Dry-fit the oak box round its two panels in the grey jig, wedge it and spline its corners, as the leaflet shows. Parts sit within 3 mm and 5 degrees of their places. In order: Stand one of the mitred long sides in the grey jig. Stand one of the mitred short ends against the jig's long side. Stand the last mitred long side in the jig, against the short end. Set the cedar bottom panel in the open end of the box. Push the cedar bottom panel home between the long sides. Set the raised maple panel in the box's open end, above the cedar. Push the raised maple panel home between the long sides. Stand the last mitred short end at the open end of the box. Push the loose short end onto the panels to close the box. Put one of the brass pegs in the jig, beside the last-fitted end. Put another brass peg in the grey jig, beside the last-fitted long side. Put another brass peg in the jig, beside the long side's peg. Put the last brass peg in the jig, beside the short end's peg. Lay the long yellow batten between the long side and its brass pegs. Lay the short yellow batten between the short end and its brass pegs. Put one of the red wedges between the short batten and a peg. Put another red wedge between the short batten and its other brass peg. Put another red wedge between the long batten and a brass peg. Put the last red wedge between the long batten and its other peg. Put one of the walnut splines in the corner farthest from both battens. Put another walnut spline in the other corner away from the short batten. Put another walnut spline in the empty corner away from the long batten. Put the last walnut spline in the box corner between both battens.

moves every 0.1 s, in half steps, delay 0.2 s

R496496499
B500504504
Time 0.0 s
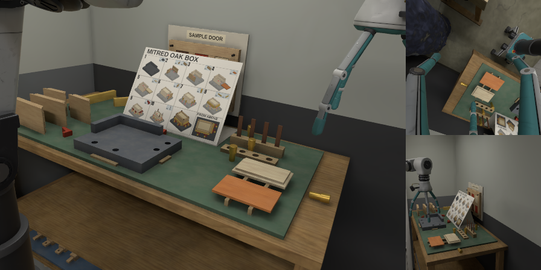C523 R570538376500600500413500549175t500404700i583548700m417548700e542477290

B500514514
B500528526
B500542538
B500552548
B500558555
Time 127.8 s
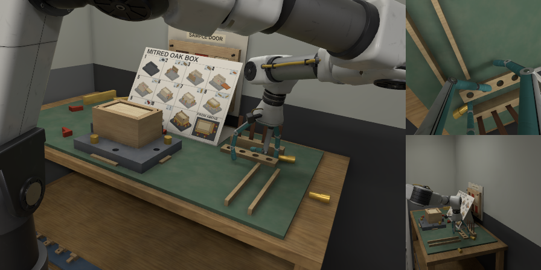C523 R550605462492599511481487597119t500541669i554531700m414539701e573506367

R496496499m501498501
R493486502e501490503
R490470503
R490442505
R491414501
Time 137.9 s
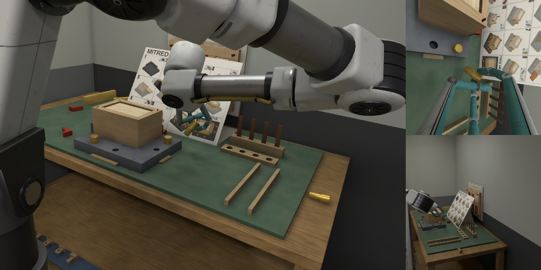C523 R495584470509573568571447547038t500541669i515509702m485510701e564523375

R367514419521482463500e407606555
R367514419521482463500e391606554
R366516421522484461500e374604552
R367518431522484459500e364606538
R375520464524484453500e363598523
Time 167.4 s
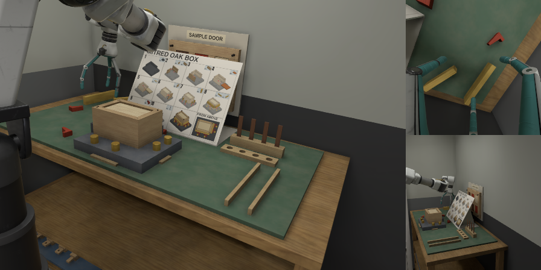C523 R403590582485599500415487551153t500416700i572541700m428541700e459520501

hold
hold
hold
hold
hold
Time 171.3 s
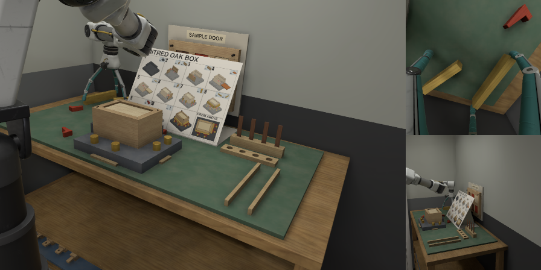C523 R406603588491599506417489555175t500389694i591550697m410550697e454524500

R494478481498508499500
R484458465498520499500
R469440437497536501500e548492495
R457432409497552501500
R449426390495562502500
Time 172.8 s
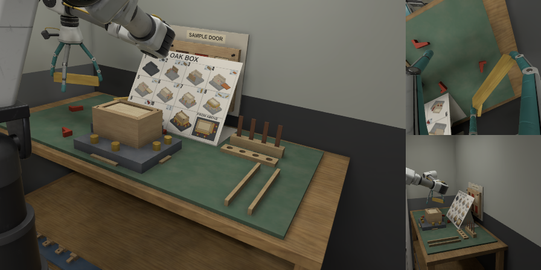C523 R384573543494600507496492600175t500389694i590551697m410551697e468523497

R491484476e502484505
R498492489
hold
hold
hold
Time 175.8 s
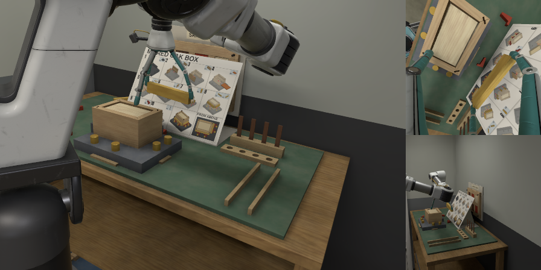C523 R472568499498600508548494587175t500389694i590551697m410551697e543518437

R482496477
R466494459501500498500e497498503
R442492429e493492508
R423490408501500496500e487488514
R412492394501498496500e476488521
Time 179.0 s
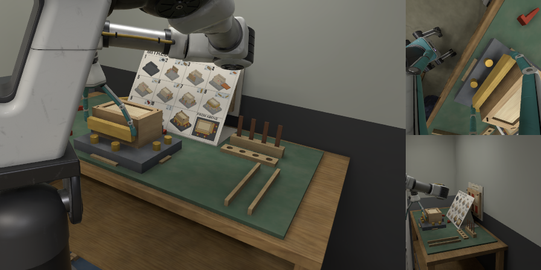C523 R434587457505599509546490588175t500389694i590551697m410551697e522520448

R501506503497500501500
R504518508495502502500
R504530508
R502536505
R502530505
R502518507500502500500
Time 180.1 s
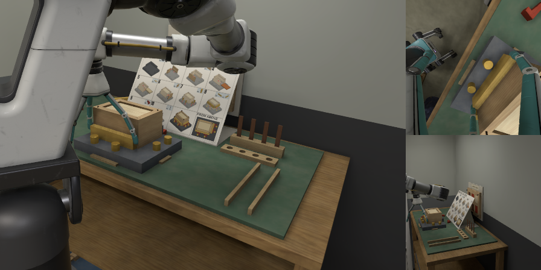C523 R435594460504600506548493588175t500389694i590551697m410551697e523521447

Ri508505496m491505496
Ri513508493m487507493
Ri516510491m485509491
Ri504503497m497502497
Ri494497503m505498503
Ri492496504m508496504
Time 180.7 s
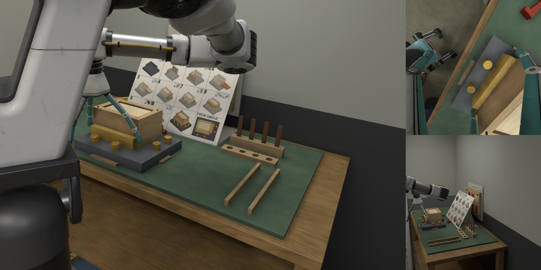C523 R435594460504600506549493587175t500389694i603559690m398558691e523522447

Ri495497503m505497503
Ri497499501m503499501
Ri498499501
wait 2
R496480488498500499500
R490458480
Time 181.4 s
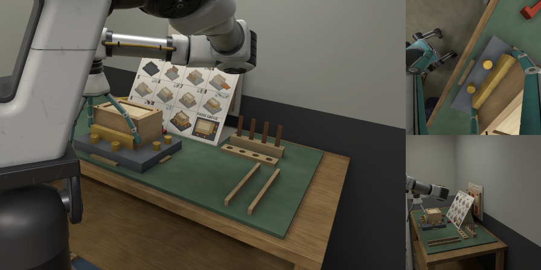C523 R435594460504600506549493587175t500389694i595555694m405555694e523522447

R488424475498498499500
R489400477e496460518
R498384493498490499500
R511382518498480499500
R527410556496458499500
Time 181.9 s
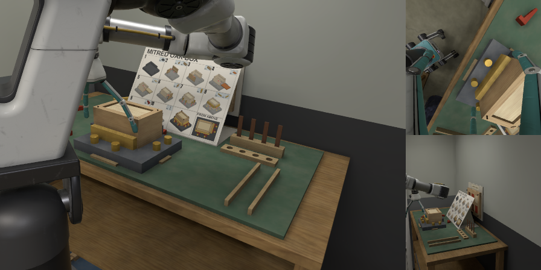C523 R433583457504600505548494588175t500389694i595555694m405555694e522519449

R542444586494438498500
R554474609494422498500
R558490621494416500500
R559498624494412500500
R561500624496410501500
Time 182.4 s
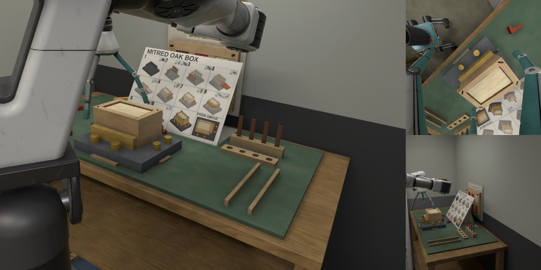C523 R440569471503600503514496599175t500389694i595555694m405555694e526509450

R558500621497412501500
R556500614497416501500
R548500595497430501500
R537498572499446502500
R521498543499466502500
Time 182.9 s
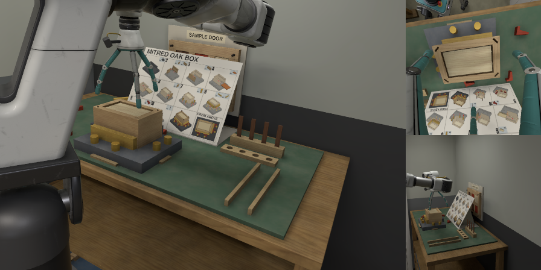C523 R452569496501600500456500590175t500389694i595555694m405555694e530505449

R510496520502482501500
hold
hold
hold
hold
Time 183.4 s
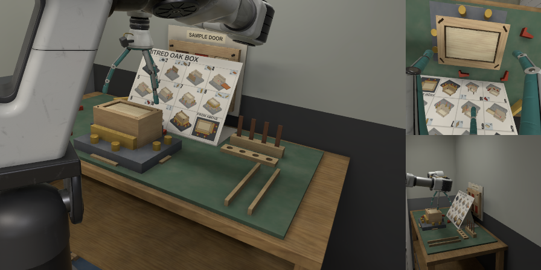C523 R456570503500600500439500579175t500389694i595555694m405555694e530504449

B501501499
B506505497
B512510494
B519516490
B525522486
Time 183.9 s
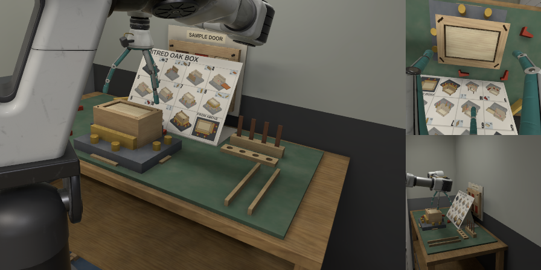C523 R456569504500600500440500580175t500389694i595555694m405555694e529504450

B530527483
B535531481
B540535479
B545538476
B548540474
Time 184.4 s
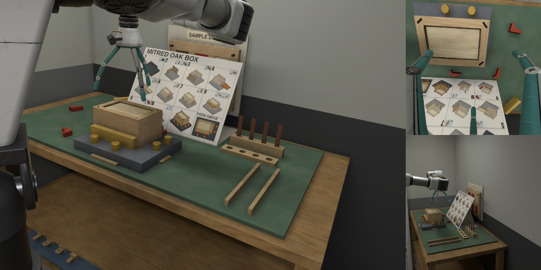C523 R445569510500600500444500583175t500389694i595555694m405555694e517505451

B550542473
B552543472
B553544471
B553545471
B553545472
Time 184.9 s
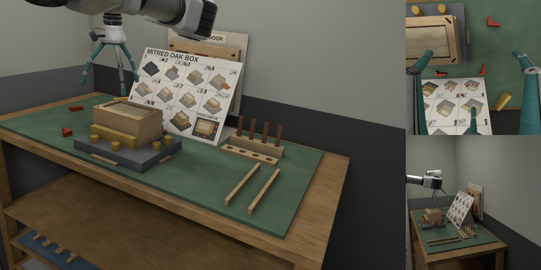C523 R430569522500600500453500588175t500389694i595555694m405555694e496504456

B552544473
B549542473
B546539475
B542536477
B538532479
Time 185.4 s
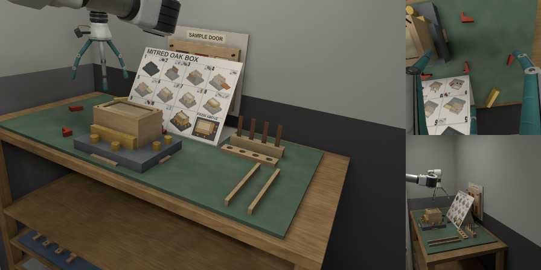C523 R415569536500600500463500593175t500389694i595555694m405555694e474504463

B533528482
B528524485
B522519488
B516514492
B509508495
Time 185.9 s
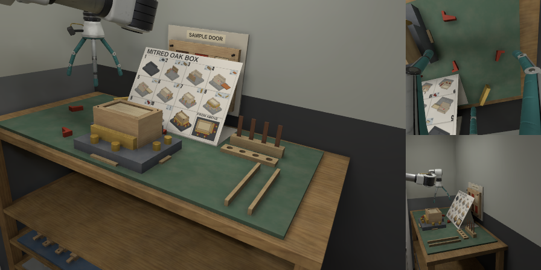C523 R406570546500600500470500595175t500389694i595555694m405555694e459504469

B503503498
hold
hold
hold
hold
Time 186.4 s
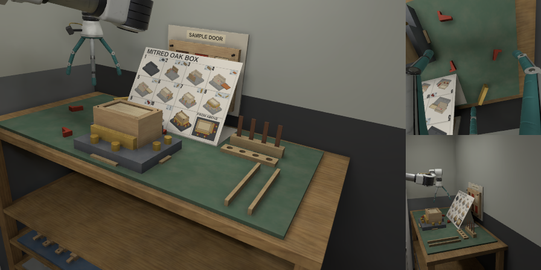C523 R405569547500600500471500596175t500389694i595555694m405555694e456504470

hold
hold
hold
hold
R512490515502496501500t500518506i486492505m514491506
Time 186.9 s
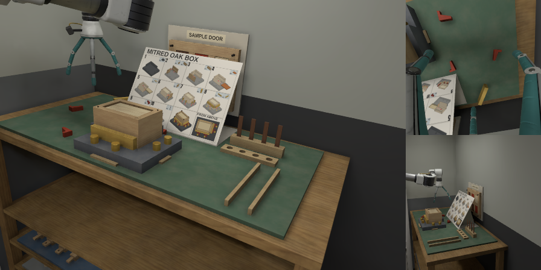C523 R405569547500600500471500596175t500389694i595555694m405555694e455504471

R529480533504492501500t500524506i481489505m519489506
R552470558506486502500t500521504i482490504m518489504
R569462576507482504500t500513501i488493501m512493501
R580458588509478505500t500511500i490494500m509495500
R584454594509478503500t500507501i490494502m508495502
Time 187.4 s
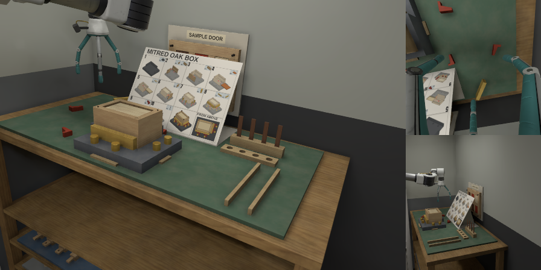C523 R410567554499600502466498594158t500414700i574543700m426543700e455504472

R584454594510476501500t500499500i499500500m500500499
R579458590510478501500t500501500i498499500m501500500
R563484570510482501500t500514501i484491501m515491501
R543508546t500500499i501500499m501500499
R524516523504494499500t500496499m496502499
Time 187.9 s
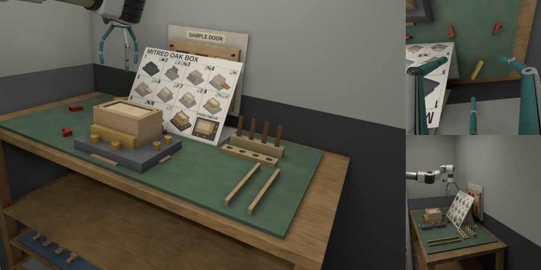C523 R426559573495600507452492587139t500423700i564537700m433539700e449500478

hold
hold
hold
hold
hold
hold
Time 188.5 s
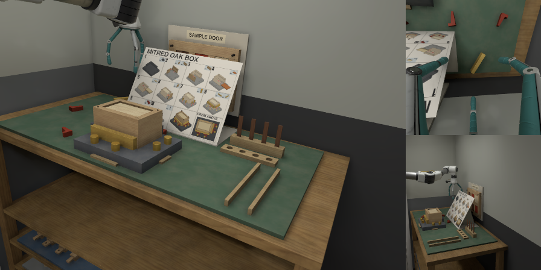C523 R431561578495599509449490585141t500423700i566538699m434538700e446500480

hold
R496496494
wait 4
Rt500520502i501501500m499501500
hold
Rt500520501m499501500
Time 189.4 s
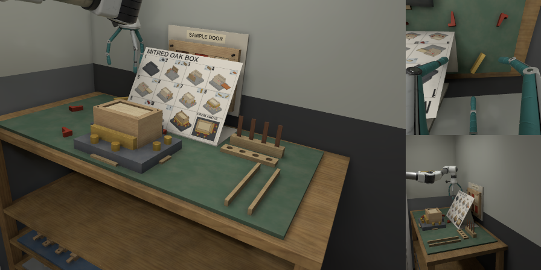C523 R431561578495599509449490585141t500423700i567538699m434538700e446500480

Rt500520499
Rt500520499
Rt500520498
Rt500517498
Rt500516498
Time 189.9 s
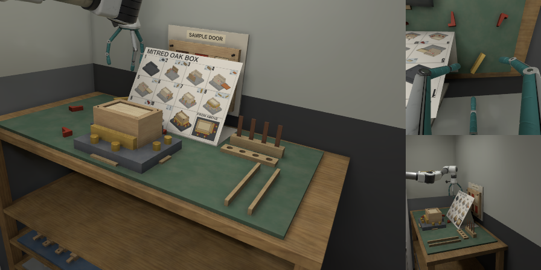C523 R431561578495599509449490585118t500459701i567539699m433539700e446500480

Rt500514498
Rt500513498
Rt500512498
Rt500512498
Rt500511498
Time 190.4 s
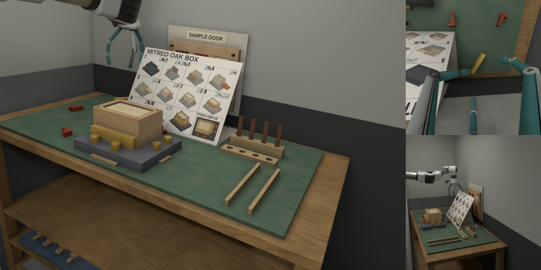C523 R431561578495599509449490585100t500486697i567539699m433539700e446500480

Rt500511498
Rt500510498
hold
hold
hold
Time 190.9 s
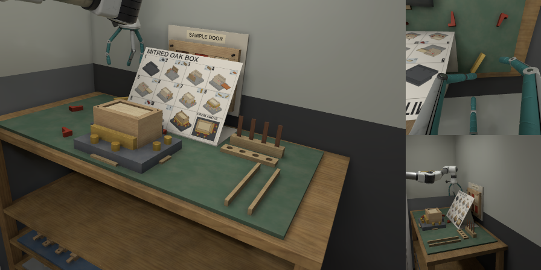C523 R431561578495599509449490585094t500505694i567539699m433539700e446500480

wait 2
R499520497
R499542497
R499568497e494522500
R499580497
R499588497
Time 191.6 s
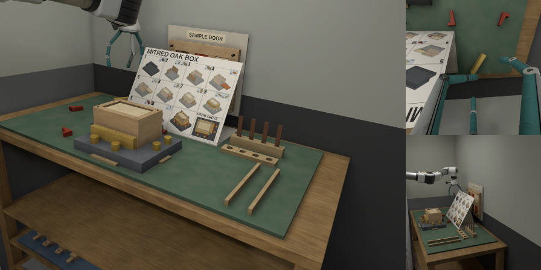C523 R431565578495599509449490585096t500508693i567539699m433539700e446501480

R499590497502500501500
R499590497
R501590496
R499590497
R497588497
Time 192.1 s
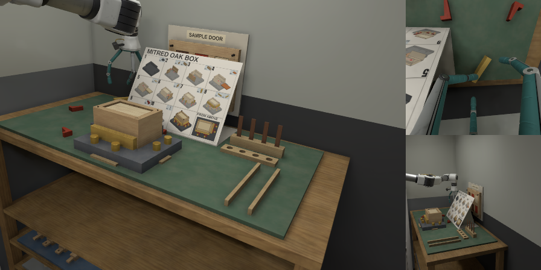C523 R431583579494599509449489585096t500508693i567539699m433539700e445507479

R496578499
R498564499
R496540499
hold
R497504497
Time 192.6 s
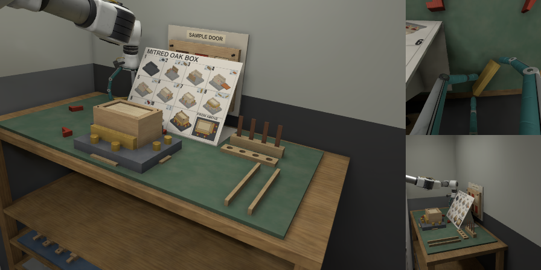C523 R431600579494599509449489585096t500508693i567539699m433539700e441514480

hold
hold
hold
Ri491495500m508495500
hold
Rm507496500
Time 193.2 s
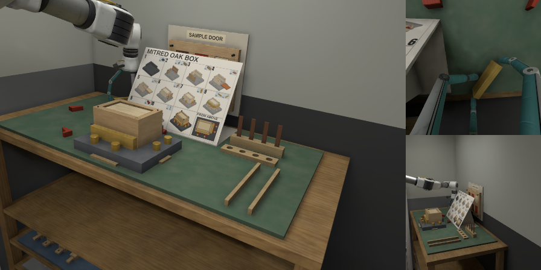C523 R431602579494599509449489585096t500508693i567539699m433539700e440515480

Rm504498500
Ri496498501m506497500
Ri494497501m508497499
Ri492497501m509497499
Ri490497501m509498500
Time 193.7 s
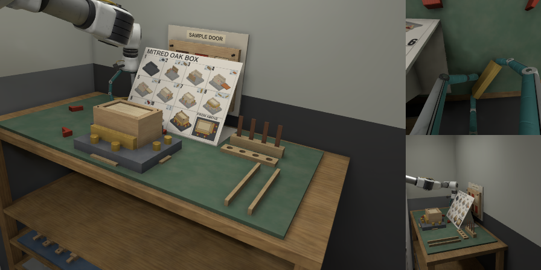C523 R431602579494599509449489585084t500508693i560534699m441533699e440515480

Ri488497501m509500501
Ri486498501m509501502
hold
hold
hold
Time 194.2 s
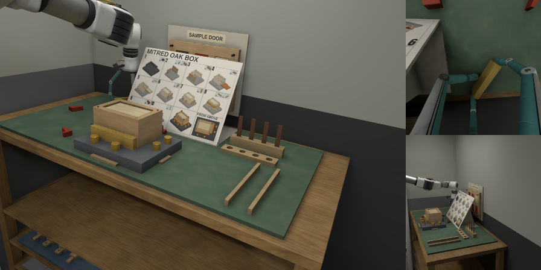C523 R431602579494599509449489585083t500508693i559533700m440535699e440515480

R499472496
R492446493e513476500
R466426482500494500500
R436418465500488500500
R413418445500482500500
R414420429500478500500
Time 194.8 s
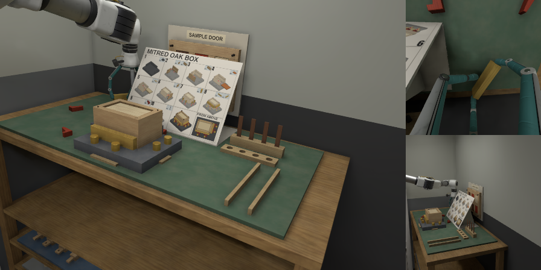C523 R429596578494599509448489585083t500508693i558533700m440535700e443513479

R449426409500478500500
R492434394498480499500
R534442383497482501500
R560448381497484501500
R572454381497486501500
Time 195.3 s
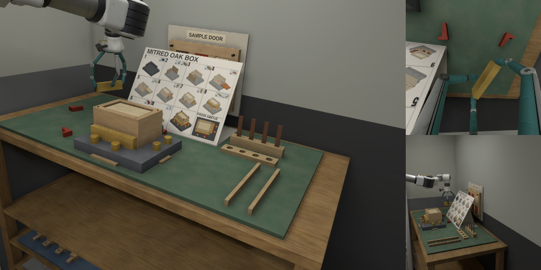C523 R417581564494599509437489577083t500508693i558533700m440535700e454508471

R576456382497486501500
R578456383497488501500
R578456383500488500500
R578454383500488500500
R578456383498486499500
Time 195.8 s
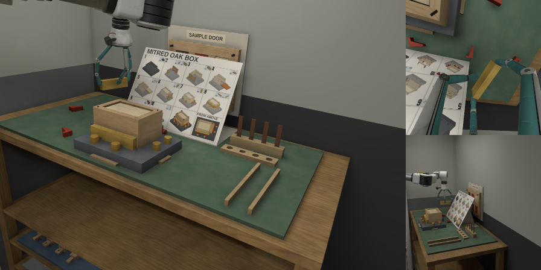C523 R431572541493599508430489570083t500508693i558533700m440535700e472499450

R577454385498486499500
R577456385498486499500
R577456385499488502500e521428376
R578456383499488502500e512432371
R578456383499488502500e504436370
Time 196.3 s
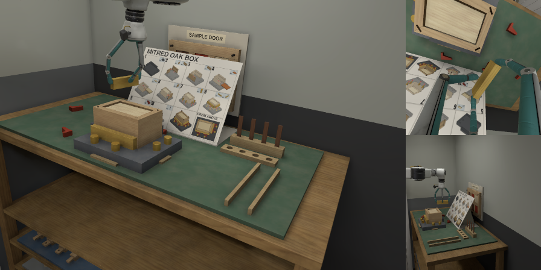C523 R447564518492599507423490563083t500508693i558533700m440535700e482484425

R578456383500488500500e496442376
R578456383498486499500e489446378
R576458382498486499500e483454382
R578462383498486499500
R575474384500488500500
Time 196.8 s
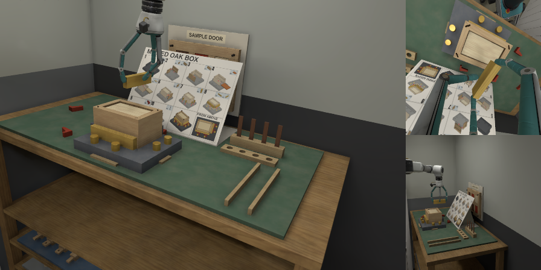C523 R463555495491599507418489556083t500508693i558533700m440535700e483470399

R570510395500488500500
R558552410500490500500
R540594440e493504477
R522620465e504516506
R509632486
